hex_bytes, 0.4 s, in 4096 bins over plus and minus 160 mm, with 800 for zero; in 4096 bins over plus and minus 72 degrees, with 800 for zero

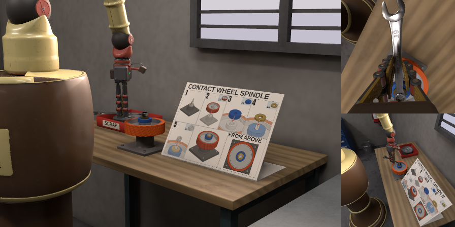R -185 361 1767, 0 100 -2, 13 2 99, 18. Base. Camera 512, 0 21 98, 100 0 0

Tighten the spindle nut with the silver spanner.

7CF9317FF7FB8089D4ED9800800800
